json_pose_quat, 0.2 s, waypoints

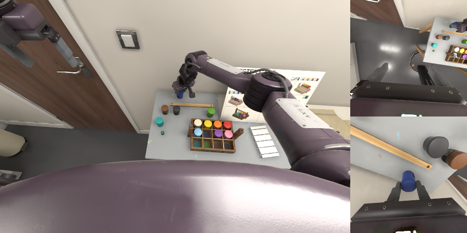R 634 -30 72, 24 13 -96, -47 88 1, 40. L 421 335 472, 0 0 -100, 0 -100 0, 110. Base. Head 0 62. Camera 122 3 728, 46 0 -89, 0 -100 0
{"right": {"position": [0.634, -0.030, 0.072], "rotation": [0.135, -0.238, 0.961, 0.036], "gripper": 0.040}, "left": {"position": [0.421, 0.335, 0.472], "rotation": [0.001, 1.000, 0.000, -0.001], "gripper": 0.110}, "base": [0.000, 0.000, 0.000], "head": [0.000, 1.083]}

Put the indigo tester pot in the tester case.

{"right": {"position": [0.607, -0.044, 0.104], "rotation": [0.133, -0.249, 0.959, 0.037], "gripper": 0.031}, "left": {"position": [0.421, 0.334, 0.472], "rotation": [0.000, 1.000, 0.000, -0.001]}, "head": [0.002, 1.081]}
